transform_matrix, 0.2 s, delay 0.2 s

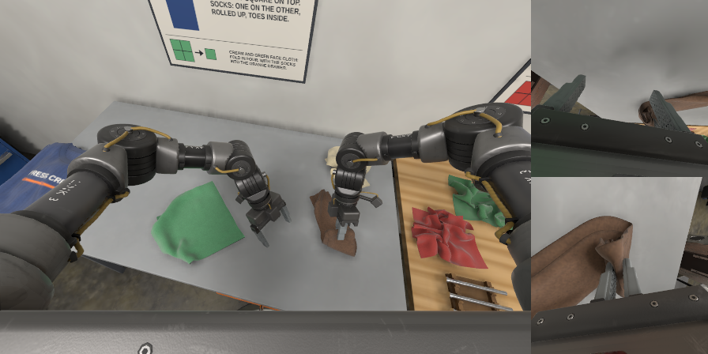R 391 -236 876, -47 0 -88, -88 -2 47, 12. L 401 -36 878, -33 -38 -87, 74 -67 1, 100. Base. Head 0 54. Camera 123 0 1562, 58 0 -81, 0 -100 0
right matrix: 0.021 -0.881 -0.473 0.391 -1.000 -0.022 -0.004 -0.236 -0.007 0.473 -0.881 0.876; gripper: 0.012
left matrix: 0.581 0.743 -0.332 0.401 0.641 -0.669 -0.376 -0.036 -0.502 0.006 -0.865 0.878; gripper: 0.100
base: 0.000 0.000 0.000
head: 0.001 0.950

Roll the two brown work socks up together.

right matrix: 0.046 -0.810 -0.584 0.408 -0.999 -0.040 -0.023 -0.235 -0.004 0.585 -0.811 0.863; gripper: 0.011
head: 0.002 0.949
